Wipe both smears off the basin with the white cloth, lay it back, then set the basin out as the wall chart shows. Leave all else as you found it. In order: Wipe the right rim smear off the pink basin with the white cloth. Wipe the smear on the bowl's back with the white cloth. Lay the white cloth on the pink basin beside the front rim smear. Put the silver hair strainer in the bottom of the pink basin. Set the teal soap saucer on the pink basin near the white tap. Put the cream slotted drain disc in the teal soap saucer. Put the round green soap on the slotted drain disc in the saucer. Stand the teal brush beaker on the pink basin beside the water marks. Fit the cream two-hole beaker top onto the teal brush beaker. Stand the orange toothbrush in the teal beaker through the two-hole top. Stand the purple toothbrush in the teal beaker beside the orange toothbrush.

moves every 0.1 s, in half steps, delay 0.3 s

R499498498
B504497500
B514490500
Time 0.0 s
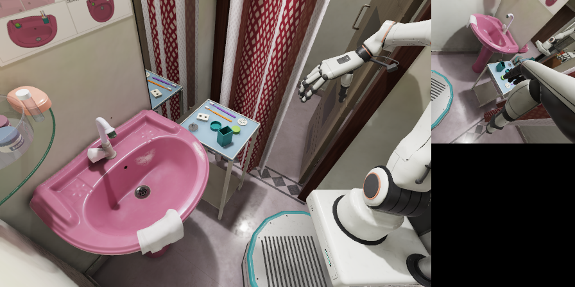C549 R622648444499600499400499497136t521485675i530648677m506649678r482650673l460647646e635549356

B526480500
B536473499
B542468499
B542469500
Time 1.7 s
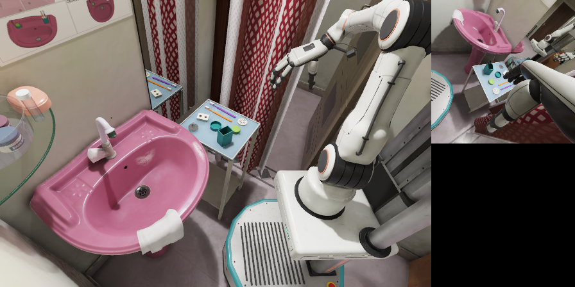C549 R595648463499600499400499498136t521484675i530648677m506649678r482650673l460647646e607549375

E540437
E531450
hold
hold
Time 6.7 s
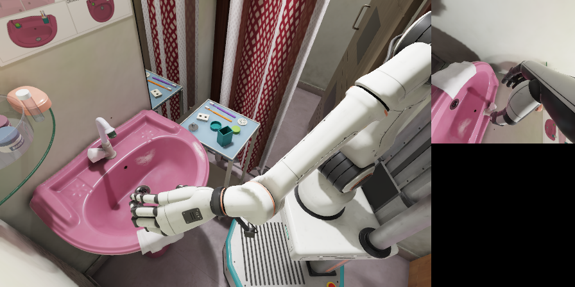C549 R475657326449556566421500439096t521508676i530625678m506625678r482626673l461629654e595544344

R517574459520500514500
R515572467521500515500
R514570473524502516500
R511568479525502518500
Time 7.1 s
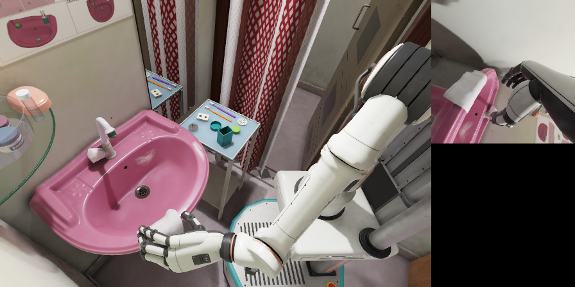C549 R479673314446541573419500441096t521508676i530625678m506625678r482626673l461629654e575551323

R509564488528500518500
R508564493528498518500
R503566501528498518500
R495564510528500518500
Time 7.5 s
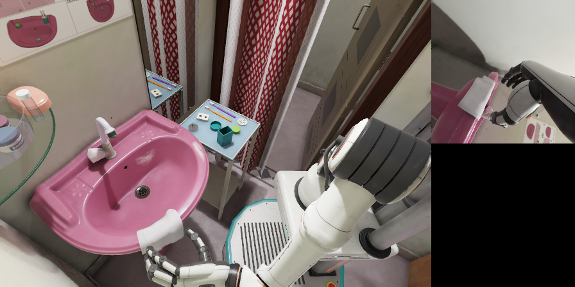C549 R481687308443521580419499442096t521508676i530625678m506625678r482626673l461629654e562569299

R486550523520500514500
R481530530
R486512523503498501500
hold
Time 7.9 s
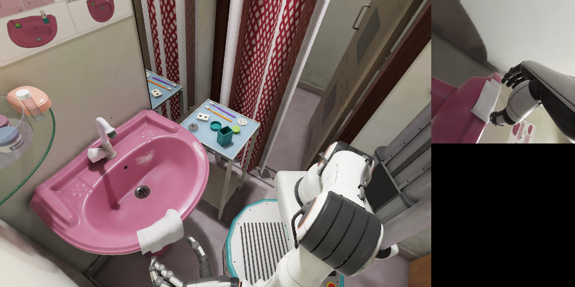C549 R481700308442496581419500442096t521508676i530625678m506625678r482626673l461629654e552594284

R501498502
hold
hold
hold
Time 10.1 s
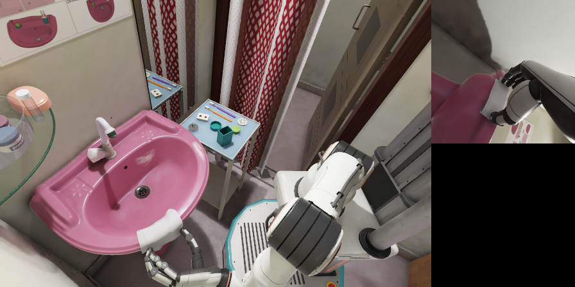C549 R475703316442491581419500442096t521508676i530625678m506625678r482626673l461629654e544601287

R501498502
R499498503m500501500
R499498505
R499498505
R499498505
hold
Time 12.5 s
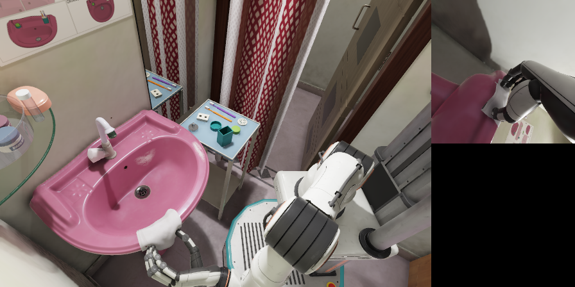C549 R475703316441491580420500441075t522520676i530611678m505621678r482612673l461613655e543601288

Rt499504500i500495500m500495501r500495500l500495500
Rt499504500i500495500r500495500l500495500
Ri500495500r500495500l500495500
Rt500504500i500495500m500495500r500495500l500495500
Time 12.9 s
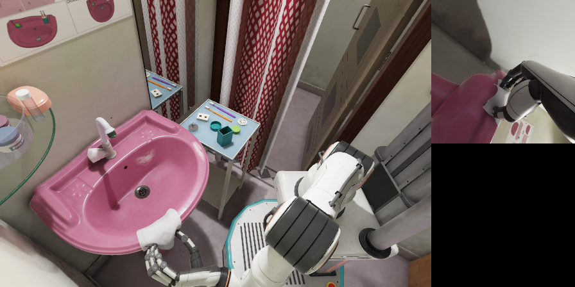C549 R475703316441491580419500441067t522524676i530605678m506619677r482605673l461607655e543601288

R501500509t500504500i500495500r500495500l500495500
Rt500504500i500495500m500495500r500495500l500495500
Rt500504500i500495500m500495500r500495500l500495500
Rt500505500i500495500r500495500l500495500
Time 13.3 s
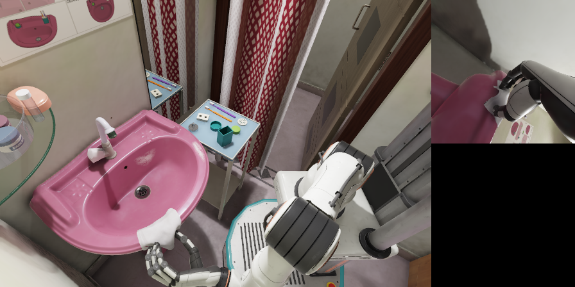C549 R475703316441491580420500441059t522527677i530598678m505617678r482599673l461600655e543601288

Ri500495500m501495501r500495500l500495500
Rt499505500i500495500r500495500l500495500
R501498509t499505500i500495500m501495501r500495500l500495500
Rt499505500i500495500r500495500l500494500
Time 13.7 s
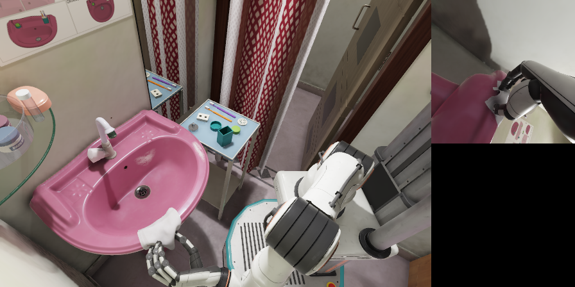C549 R475704316441491580419500441050t522532677i530592678m505614677r483592673l461594655e543601287

Rt500505500i500494500m500495500r500495500l500494500
Rt500505500i500494500m500495500r500495500l500494500
R500498507t500506500i500494500m500495500r500495500l500494500
Rt499506500i500494500m500495500r500495500l501494500
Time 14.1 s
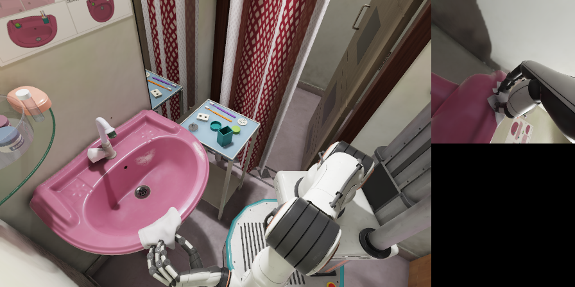C549 R475703316441491580420500441039t521538677i529585678m506611678r483585673l461587655e544601287

Rt499506500i500494500m500495500r500495500l501494500
Rt499506499i500493499m500495500r500495500l500494500
Rt499507499i500493499m500495500r500495500
Rm500496500r500494500
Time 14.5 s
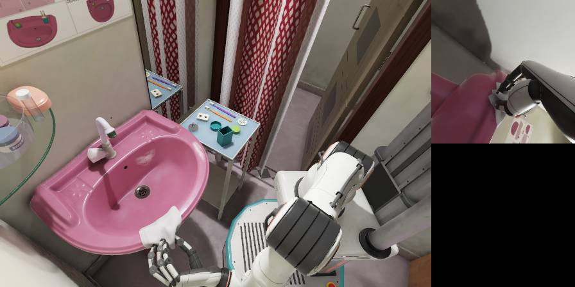C549 R475703315441491580419500441028t522544677i530578679m505608678r482579673l461578655e544601287

Rt500504500m500496500
Rt500505500m501496500
R500500507t500501500m501496501
Rm500496500
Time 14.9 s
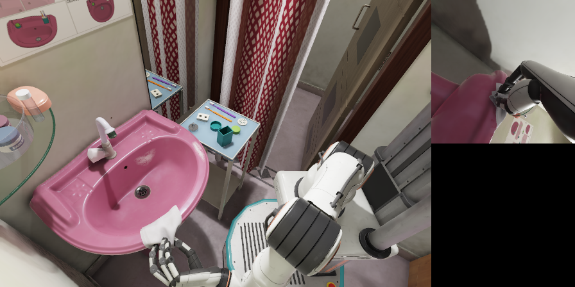C549 R475703315441491581419500441016t522550677i530571678m505603677r482572673l460573655e544601287

Rm500496500
Rm500496500
Rm500497501
Rm500497501
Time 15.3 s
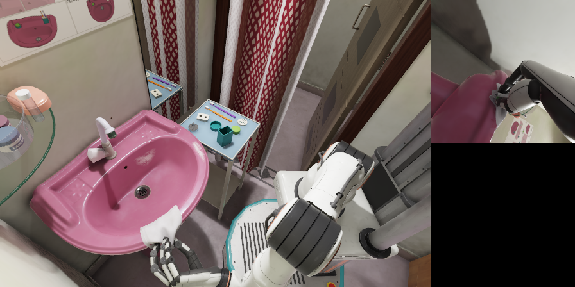C549 R475703315442491581419500441014t521550677i530571678m506598677r482570673l461573655e544601287

Rm500497501
Rm500497501
Rm500497501
Rm500497501
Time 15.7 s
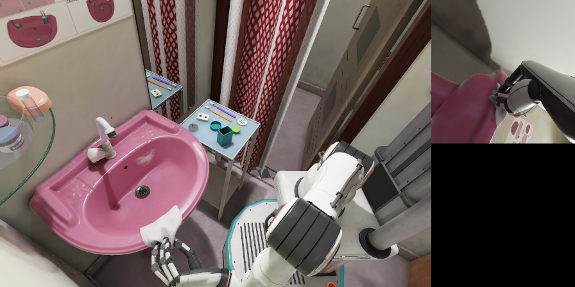C549 R475703315442491581419500441012t521550677i530571678m505594677r482570673l461573655e544601287

Rm500497501
Rm500497501
Rm500497501
Rm500497501
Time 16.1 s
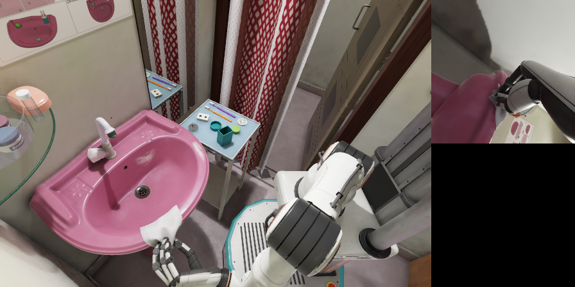C549 R475703315441491581419500441009t521550677i530571678m505589677r482570673l461573655e544601287

Rm500497501
Rm500497501
Rm500497501
Rm500497501
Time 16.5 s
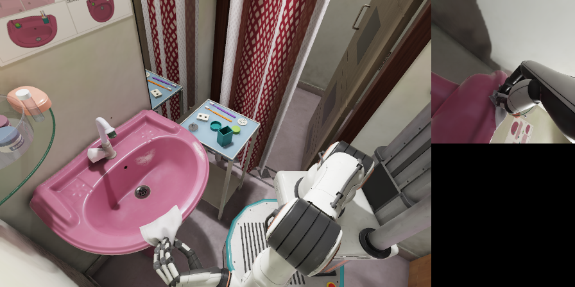C549 R475703315441491581419500441007t521550677i530571678m505583677r482569673l461573655e544601287

Rm500497501
Rm500497501
Rm500498501
Rm500498501
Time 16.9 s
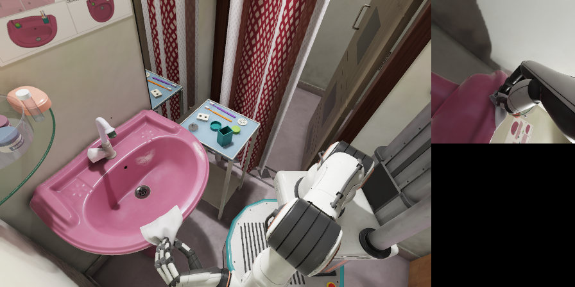C549 R475703315442491581419500441004t521550677i530571678m506578677r482569673l461573655e544601287

Rm500498501
Rm500498502
Rm500498502
Rt501512497i500494498m500502501
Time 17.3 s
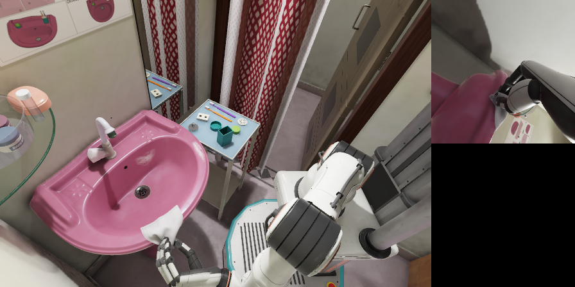C549 R475703315442491581419500442001t522550677i530571678m506572676r482569673l461573655e544601287

Rt502525492i499487495m500499499
Rt503537486i498481492m500496497
Rt504537485i497480491
Rm501495498
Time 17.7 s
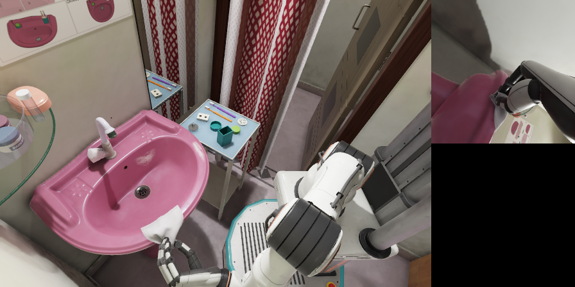C549 R475703315442491581419500442000t522551677i530571678m506569676r482569673l461573655e544601287

Rt504535485i498478491
hold
hold
Rm500494497
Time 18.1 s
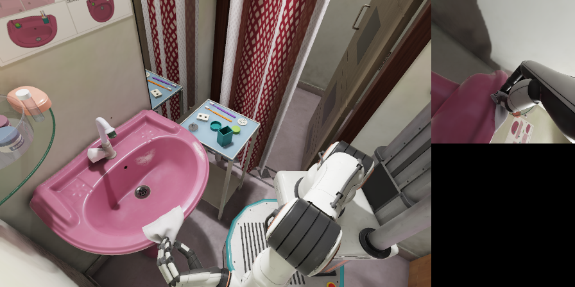C549 R475704316442491581419500442000t521554676i525574679m506569676r482569673l461573655e544601287

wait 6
R507482496
R512466486496500498500
R509444488488500491500
R503430498480500486500
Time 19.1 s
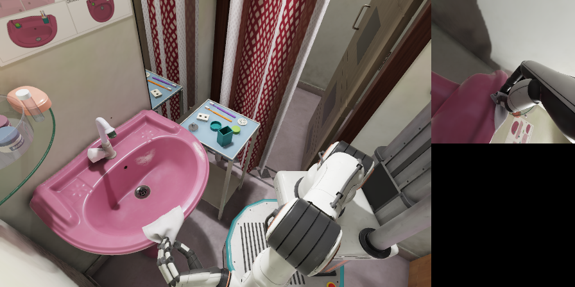C549 R475704316442491581419500442000t521554677i526573679m505569676r482569673l461573655e544601287

R500420507476502484500
R498422515475508485500
R495422519473512486500
R492440533476524491500
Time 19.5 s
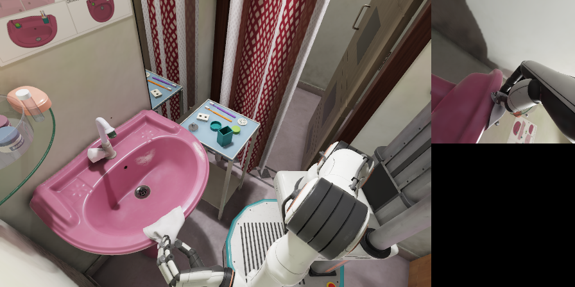C549 R477693313442501581419500442000t521554677i526573679m505569676r482569673l461572655e551585291

R490462548477540497500
R490480557480550502500
R491484562481552504500t505536485
R492488563480552502500
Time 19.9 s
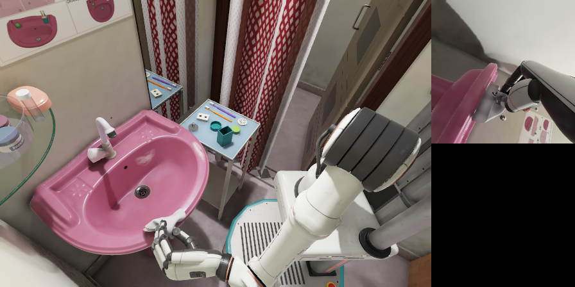C549 R476679318451522584413498450000t521554677i526573679m505569676r482569673l461572655e561564307

R492488563480552502500
R493492565479552504500
R495498566479550504500
R499504568479550504500
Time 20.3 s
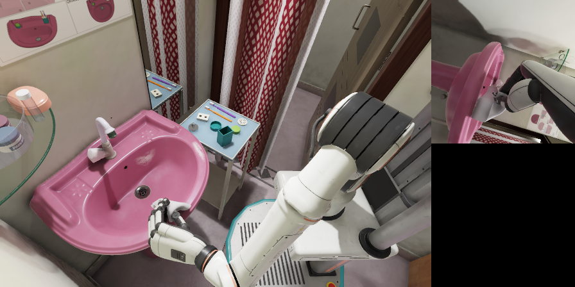C549 R476677331484536592401492487000t521554677i526573679m505569676r482569673l461572655e559562312

R501510567477548505500
R502514569475548506500
R506518571474548507500
R510520574474546507500
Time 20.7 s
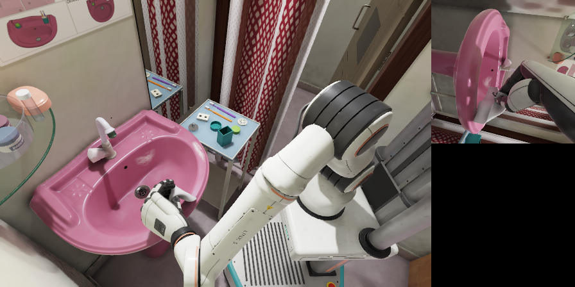C549 R477677344517552584404491526000t521554677i526573679m505569676r482569673l461572655e554563319

R516518577474544507500
R533520578480532505500
R554524577490516503500
R567520576
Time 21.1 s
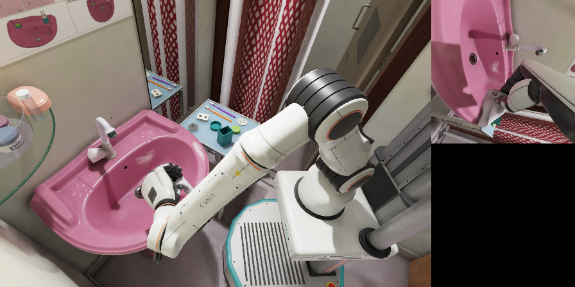C549 R479682358541568561419495559000t520554677i526573679m505569676r482569673l461572655e550563328

R572512576
R570506570
R566502563
R554504551
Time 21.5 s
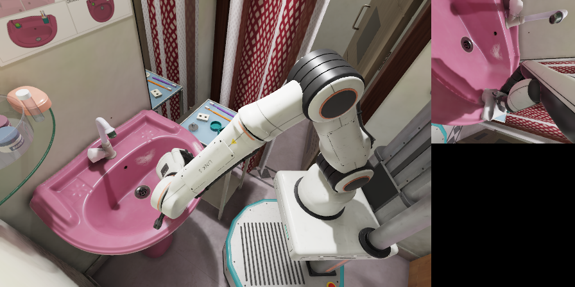C549 R489687374548574546430500572000t520554677i526573679m505569676r482569673l461572655e552559337

R539510537
R522510522
hold
hold
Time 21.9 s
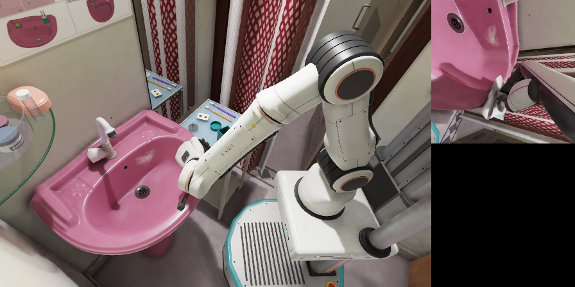C549 R503688387547575547430500571000t520554677i526573679m505569676r482569673l461572655e560554343

R503508501499500498500
hold
hold
hold
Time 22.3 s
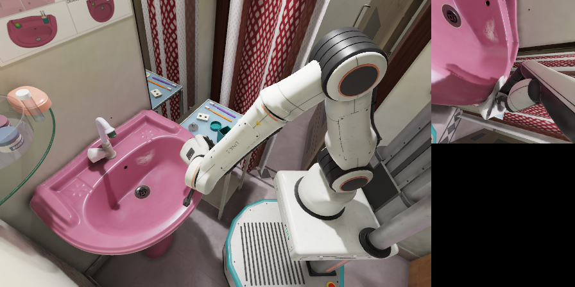C549 R505689390547574547430499571000t520554677i525573679m505569676r482569673l461572655e561554344

R501512497
R501516495
hold
R502510496
R502508499
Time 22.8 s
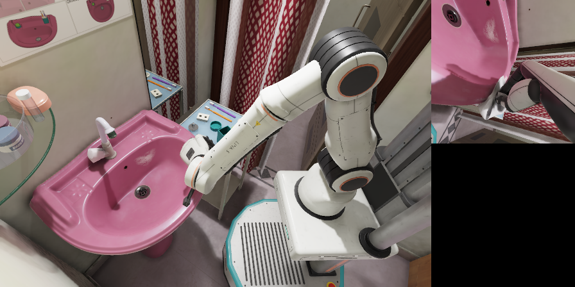C549 R505689390548574547430500571000t520554677i525573679m505569676r482569673l461572655e561554344

R499504505
R496504512
R493502519499500498500
R489502521
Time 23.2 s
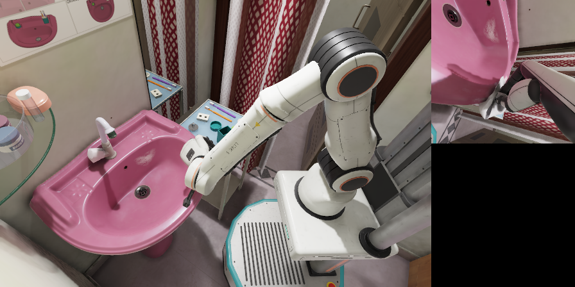C549 R506689390548574547430499571000t520554677i525573679m505569676r482569673l461572655e560554344

R485502525
R484502528
R484502531
R483502534
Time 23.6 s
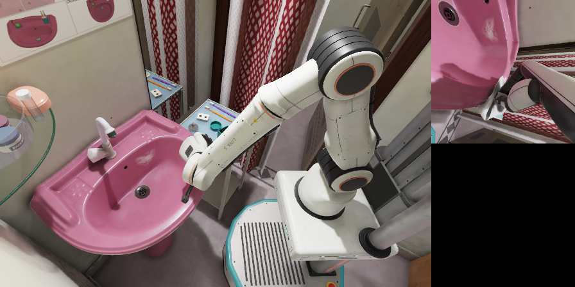C549 R504688393548574546430501572000t520554677i525573679m505569676r482569673l461572655e560554345

R484502535
R484502535
R482502536
R481502535
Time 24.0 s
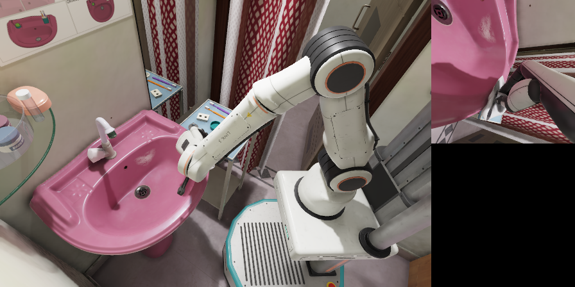C549 R501688400549574546430501572000t520554677i526573679m505569676r482569673l461572655e558555348

R481502535
R483502534
R483502534
R484502531
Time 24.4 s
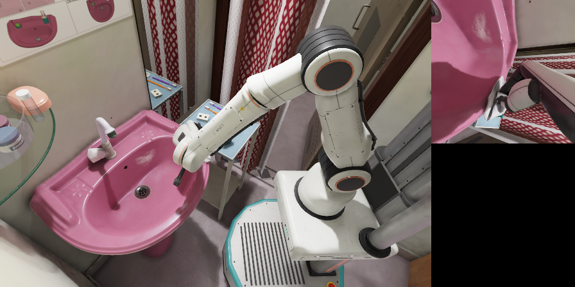C549 R497688407549574546430501572000t520554677i526573679m505569676r482569673l461572655e556556351

R484502528
R491502520
hold
hold
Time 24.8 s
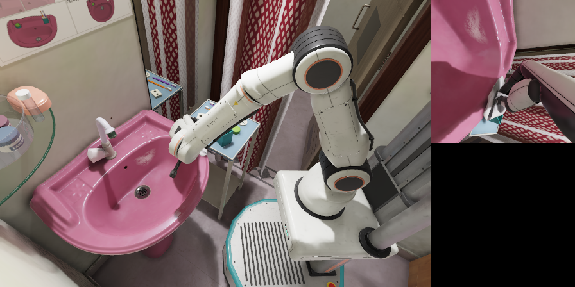C549 R493688415549574546430501572000t520554677i526573679m505569676r482569673l461572655e554558354

hold
hold
R502484499
R502462496
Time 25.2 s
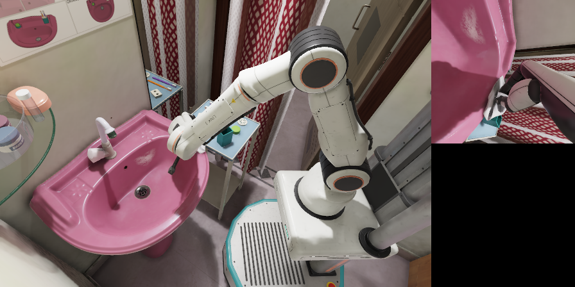C549 R492688417548574546430501572000t520554677i526573679m505569676r482569673l461572655e553558355

R494440487
R485434476502496496500
R473452463507482489500
R467478452515468482500
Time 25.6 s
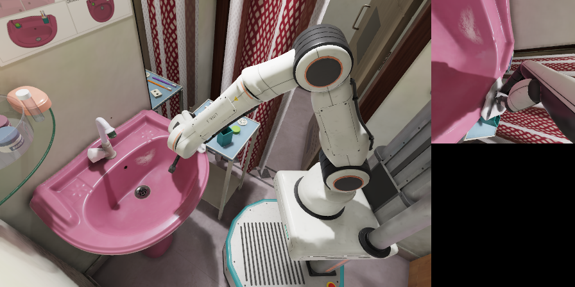C549 R492685417548574546430500572000t520554677i526573679m505569676r482569673l461572655e556557355

R467500452519460477500
R470514458519456474500
R473518460517456474500
R474518462517456474500
